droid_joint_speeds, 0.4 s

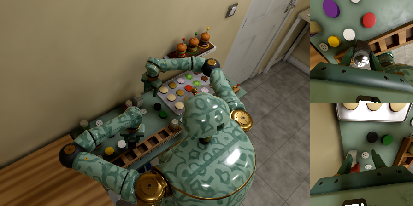R joints 107 28 -107 80 -108 96 -84, 559 -165 123, -1 1 -100, -97 -25 1, 56. L joints 95 33 -92 125 120 -107 88, 368 97 108, 1 0 -100, -62 -79 0, 45. Torso joints 319. Base. Camera -96 442 1144, 44 -44 -78, -62 -78 9

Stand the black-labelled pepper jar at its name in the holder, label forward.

[-0.12, -0.51, 0.03, -0.74, 0.04, 0.07, 0.20, 0.49, 0.17, 0.79, -0.21, 0.53, -0.09, 0.17, 0.96, 0.65, 0.000, 0.000, 0.000, 0.000]
